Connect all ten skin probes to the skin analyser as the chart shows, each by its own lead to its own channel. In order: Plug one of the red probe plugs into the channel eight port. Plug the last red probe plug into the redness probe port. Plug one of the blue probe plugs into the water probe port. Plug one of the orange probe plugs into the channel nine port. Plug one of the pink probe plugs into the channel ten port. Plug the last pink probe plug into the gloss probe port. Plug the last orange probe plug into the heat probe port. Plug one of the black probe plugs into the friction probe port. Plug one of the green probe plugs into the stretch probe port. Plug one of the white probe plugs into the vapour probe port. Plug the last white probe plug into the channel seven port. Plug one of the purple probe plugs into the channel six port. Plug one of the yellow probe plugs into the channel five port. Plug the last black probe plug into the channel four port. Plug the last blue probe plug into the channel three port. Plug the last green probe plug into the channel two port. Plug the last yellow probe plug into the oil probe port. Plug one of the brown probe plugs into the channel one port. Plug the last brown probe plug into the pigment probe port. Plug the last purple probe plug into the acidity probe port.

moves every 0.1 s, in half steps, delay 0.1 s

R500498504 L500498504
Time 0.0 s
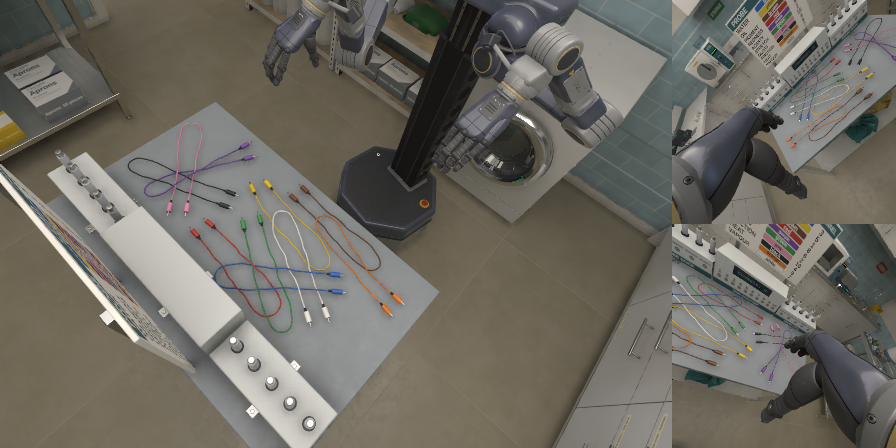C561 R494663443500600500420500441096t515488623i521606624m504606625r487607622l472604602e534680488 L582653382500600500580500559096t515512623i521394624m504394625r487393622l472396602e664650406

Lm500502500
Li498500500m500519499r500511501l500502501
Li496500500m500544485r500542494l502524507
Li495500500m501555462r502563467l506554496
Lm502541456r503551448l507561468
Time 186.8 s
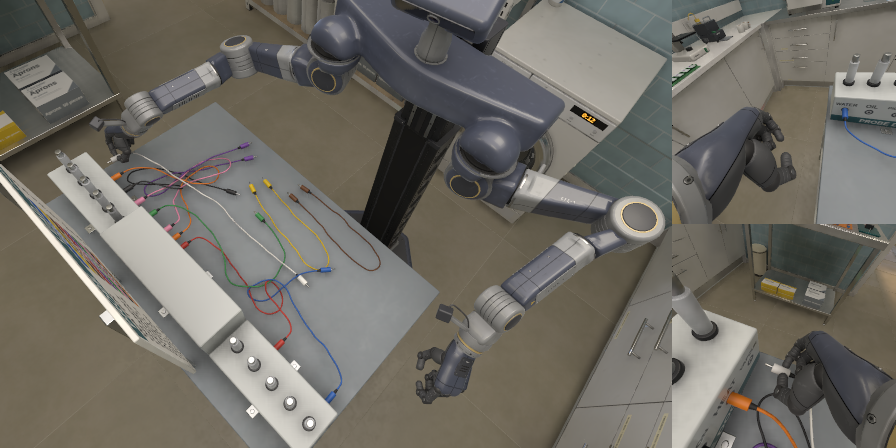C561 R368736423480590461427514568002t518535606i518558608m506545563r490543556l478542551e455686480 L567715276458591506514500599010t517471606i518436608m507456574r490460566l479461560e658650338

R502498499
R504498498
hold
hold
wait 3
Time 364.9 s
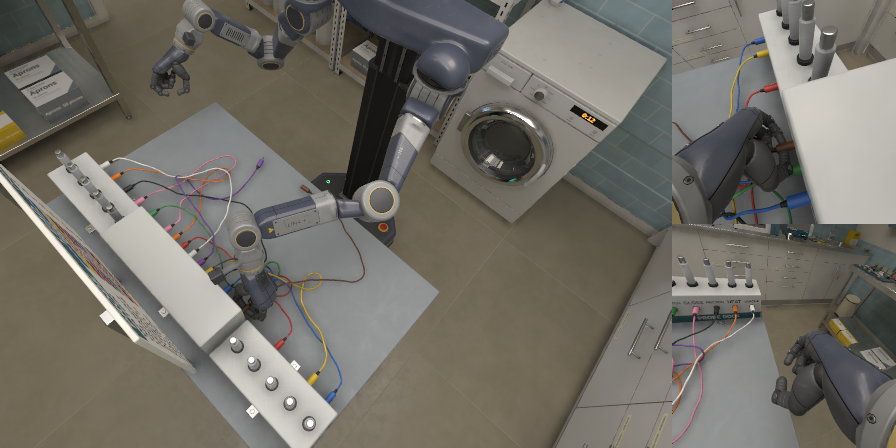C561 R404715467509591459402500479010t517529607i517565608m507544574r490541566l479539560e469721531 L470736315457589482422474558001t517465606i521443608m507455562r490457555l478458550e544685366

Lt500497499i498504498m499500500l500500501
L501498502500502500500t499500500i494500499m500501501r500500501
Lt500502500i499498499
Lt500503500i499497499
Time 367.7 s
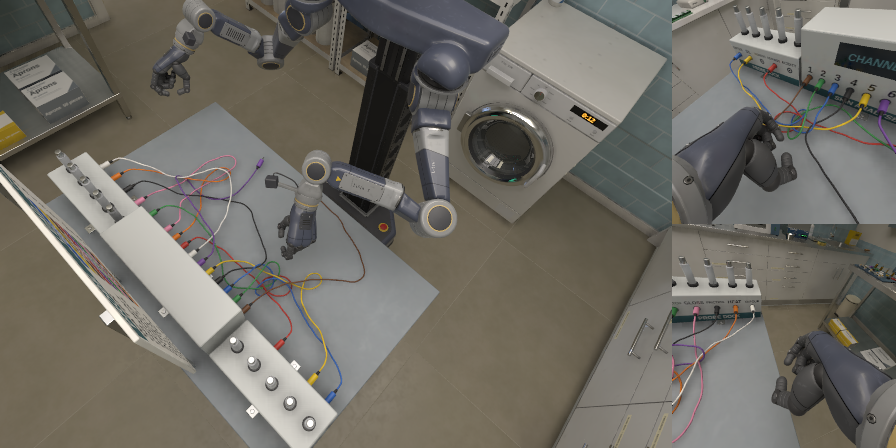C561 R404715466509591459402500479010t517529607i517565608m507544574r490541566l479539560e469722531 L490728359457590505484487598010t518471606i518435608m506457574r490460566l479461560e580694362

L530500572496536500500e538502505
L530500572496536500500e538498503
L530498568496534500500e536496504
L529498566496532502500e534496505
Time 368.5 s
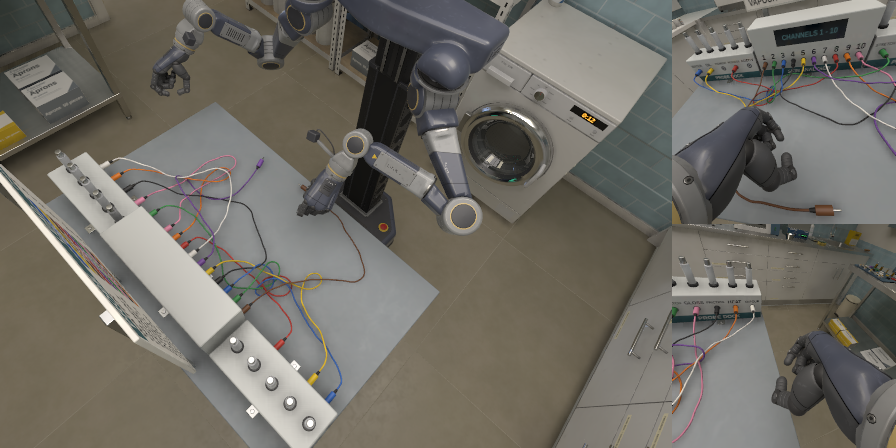C561 R404715466509591459402500479010t517529607i517565608m507544574r490541566l479539560e469721531 L502728390462591519536496593010t518471606i518435608m506457574r490460566l479461560e596693364

L527508567496534502500e527488504
L525510559496530502500e522490504
L520508544496522502500e517492503
L513506529499514503500e512494501
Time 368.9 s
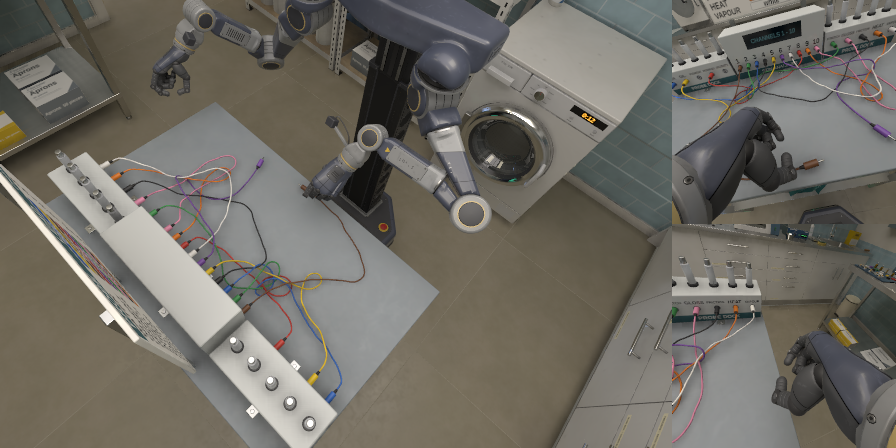C561 R405715466509591459402500479010t517529607i517565608m507544574r490541566l479539560e469721531 L508730404466591524557500582010t518471606i518435608m506457574r490460566l479461560e602691365

hold
hold
L503500501
hold
hold
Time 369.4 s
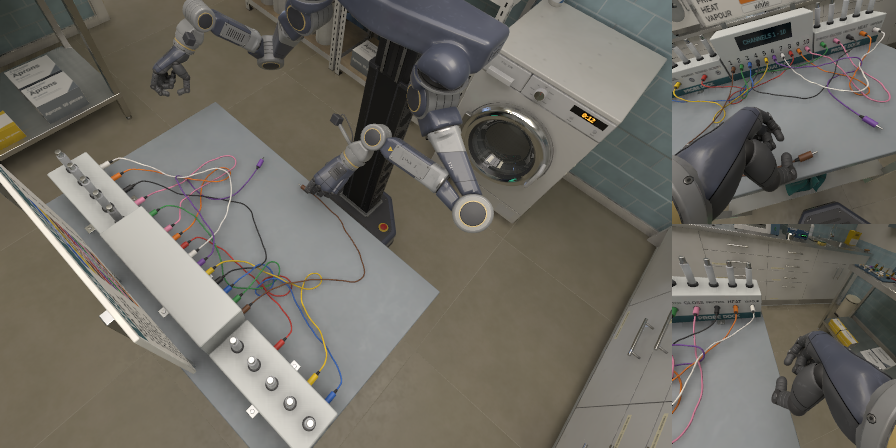C561 R404715466509591459402500479010t517529607i517565608m507544574r490541566l479539560e469722531 L509730407466591526560500580010t518471606i518435608m506457574r490460566l479461560e604690365

L498508505t499503500i499497500
L491518509
L485534514
L482546518
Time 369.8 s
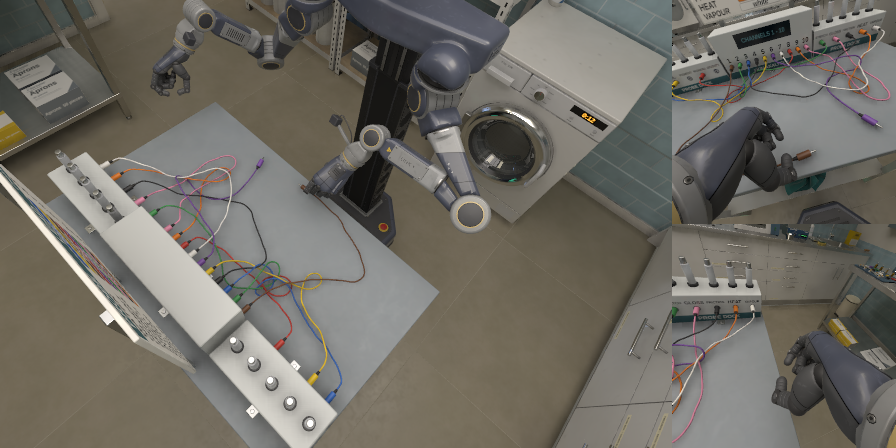C561 R405715466509591459402500479010t517529607i517565608m507544574r490541566l479539560e469722531 L508733408466590526560500580014t517473606i517433608m506456574r490460566l479461560e601694366

L480552519
L484550517e474528511
L492542511
L498532505
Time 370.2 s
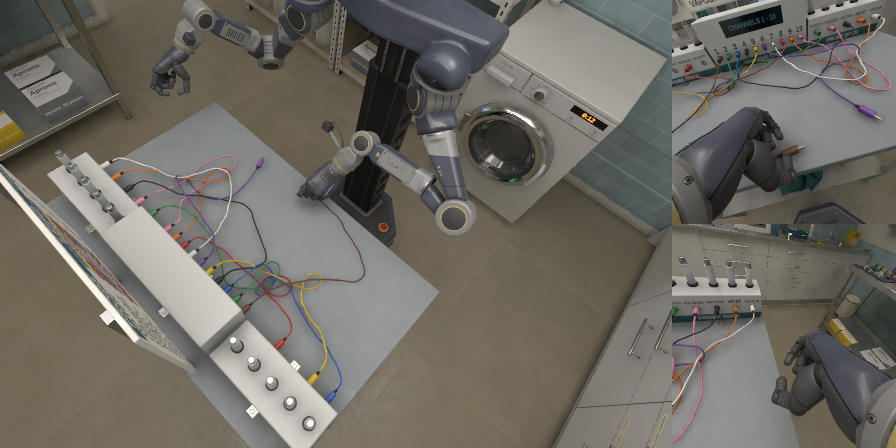C561 R404715466509591459402500479010t517529607i517565608m507544574r490541566l479539560e469722531 L504743412466591526560500580014t517474606i517432608m506456574r490460566l479461560e597700368

L501520502
L503512501
hold
L502502499
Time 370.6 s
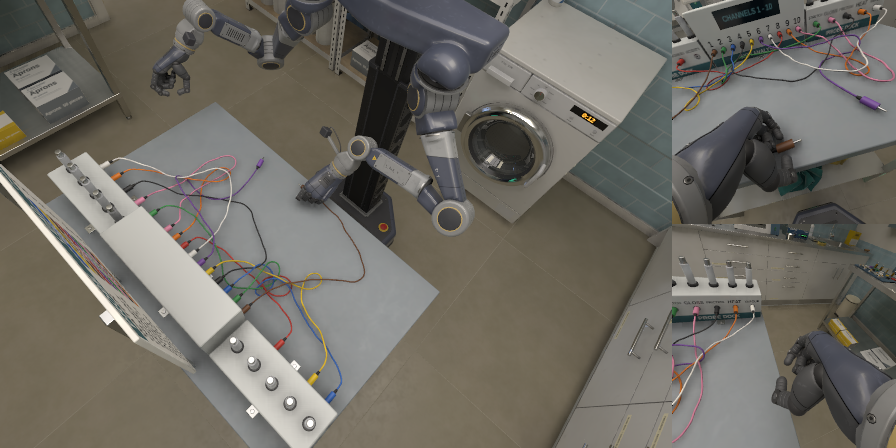C561 R405715466509591459402500479010t517529607i517565608m507544574r490541566l479539560e469722531 L504748412466590526560500580014t517474606i517432608m506456574r490460566l479461560e597701369

hold
Lt500500501
Lt500496500i500504500
Li500505500
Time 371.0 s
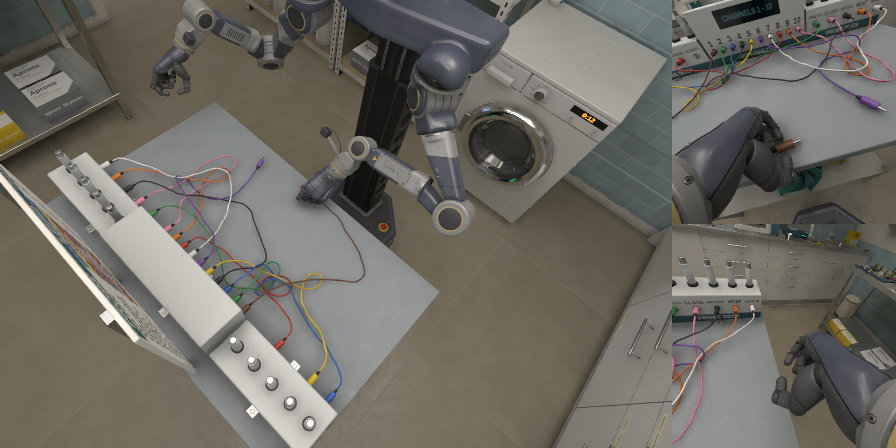C561 R404715467509591459402500479010t517529607i517565608m507544574r490541566l479539560e469722531 L504748412466590526561500580014t517474606i517432608m506456574r490460566l479461560e597701369

Lt500495500
Li501505500
Li501505500
Lt500498500
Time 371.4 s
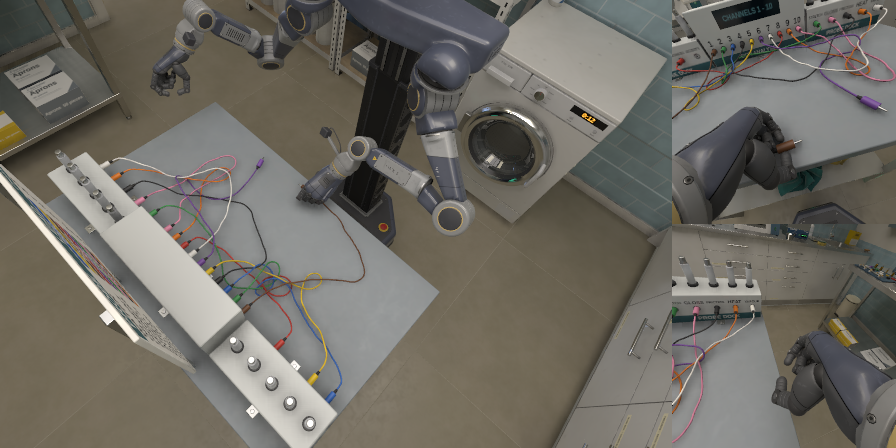C561 R404715466509591459402500479010t517529607i517565608m507544574r490541566l479539560e469722531 L504748412466590526560500580007t518469606i518438608m507456574r490460566l479461560e597701369

Lt499498500i500505500
Lt500497500i500505500
Lt500499500i500501500
L503502501499500498500t501495497i501504497m500500498r500500498l500500498
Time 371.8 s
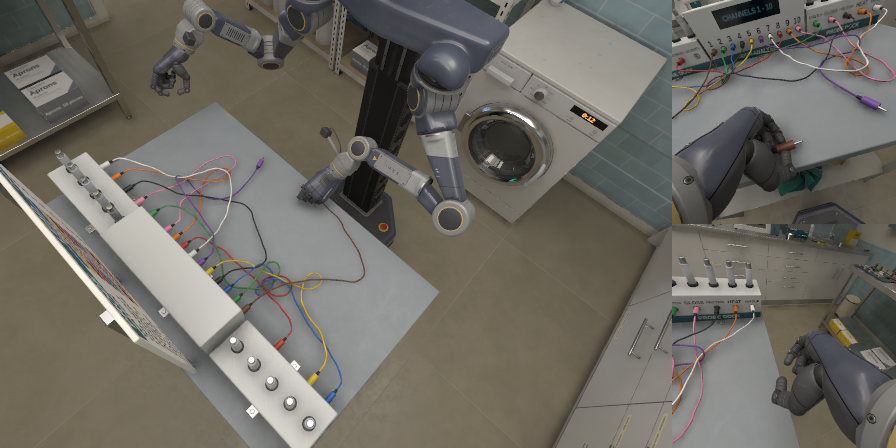C561 R404715466509591459402500479010t517529607i517565608m507544574r490541566l479539560e469722531 L504748412466590526560500580003t518468606i518443608m507456574r490460566l479461560e597701369

Lt501490495i502508494m500500497r500500497
Lt501489495i502510494m500500497l501500497
L503498501t500491496i501510495m500500497r500500497
L503492501t500495498i501506498m500500497r500500497l501500497
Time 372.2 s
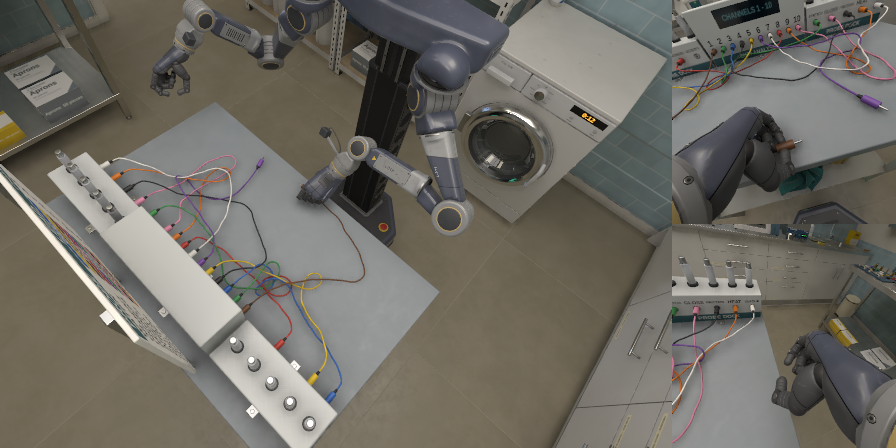C561 R404715466509591459402500479010t517529607i517565608m507544574r490541566l479539560e469722531 L504749412467591525560500580001t518466605i519443607m507456571r490460563l479461558e597702369

L501482497500498500500t500496499i501505499m500500497
L502468486500494500500m500500497r500500497l500500498
L504454469502488499500m500500497l500500498
L506442445502480499500i501506497m500500497r499499497l500500498e515478490
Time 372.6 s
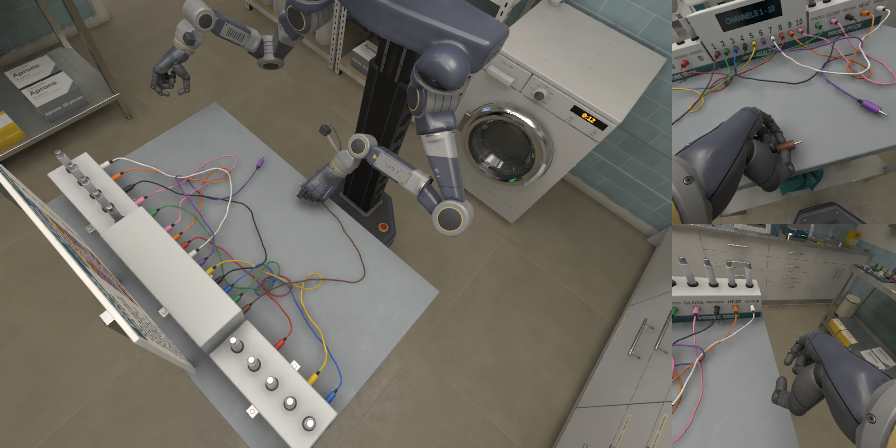C561 R404715466509591459402500479010t517529607i517565608m507544574r490541566l479539560e469722531 L504745410466591525559500581002t518466606i519442608m507456568r491460560l480461555e597701369

L507438425502474499500e518474491
L507442416502470499500m500499497l500499498e519478493
L508450411502468499500e516482496
L508468406502464499500r500499499e517488498
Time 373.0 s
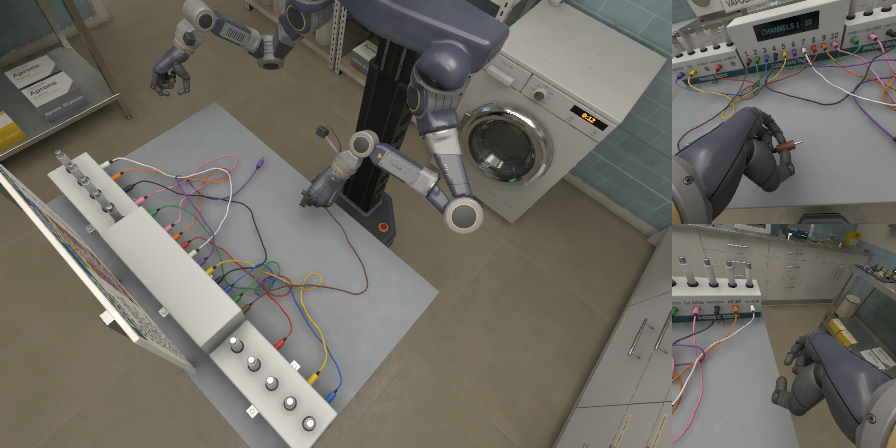C561 R404715466509591459402500479010t517529607i517565608m507544574r490541566l479539560e469722531 L505732395463591520543498590002t518466606i519442608m507456564r490459558l479460553e600696367

L508484402504464500500e515492503
L507494400504464500500r500499499l500499499e513496503
L508498397502462499500e503498501
L509500399502462499500e496500500
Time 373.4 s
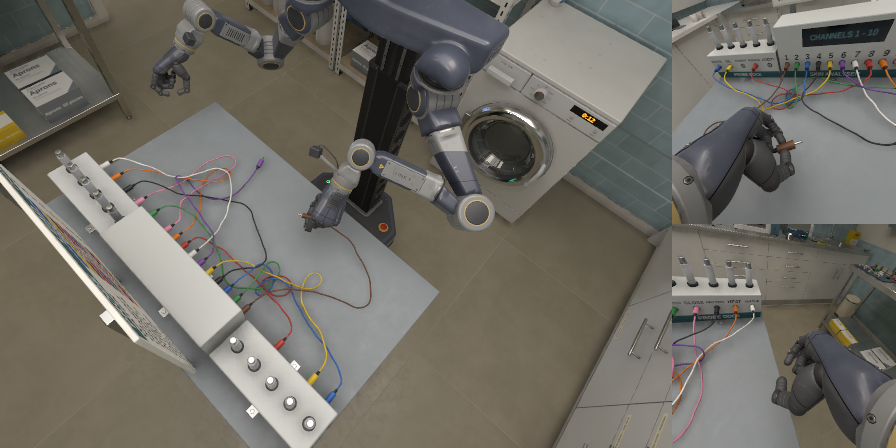C561 R405715466509591459402500479010t517529607i517565608m507544574r490541566l479539560e469722531 L506728370459591511514494599002t518466606i519442608m507455563r490458556l478459551e604694367

L507500400503462501500t501495497r500499499l500499500e491498496
L507500402503464501500
L507498407503466501500
L507498404501464502500t500496498
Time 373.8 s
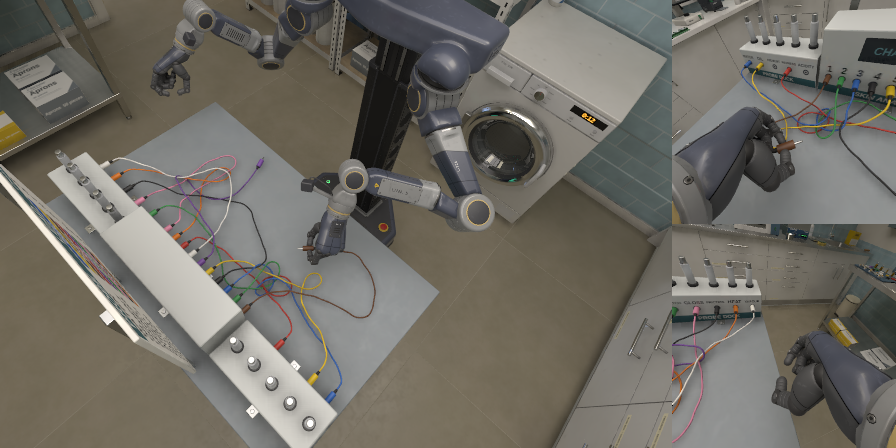C561 R404715466509591459402500479010t517529607i517565608m507544574r490541566l479539560e469722531 L507728348457590502486491599002t518466606i519442608m507455563r490457556l478458551e602694366

L508498402500462500500e472490485
L507500400503462501500t500495498e466484481
L507498398503464501500t500494497i501507496e464486482
L507500400501464502500t500495498i501506497e458488483
